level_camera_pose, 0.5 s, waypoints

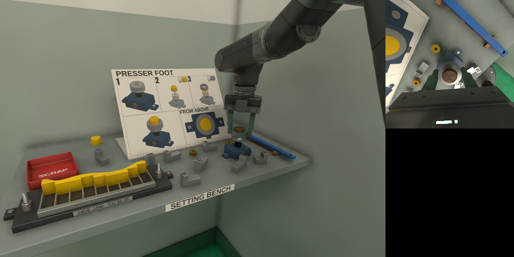R 165 245 656, 0 100 0, 94 0 -35, 55. Camera 331, 1 34 94, 100 -3 0
R541561414500600500594500465055

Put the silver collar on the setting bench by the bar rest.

R541560414500600500599500513045
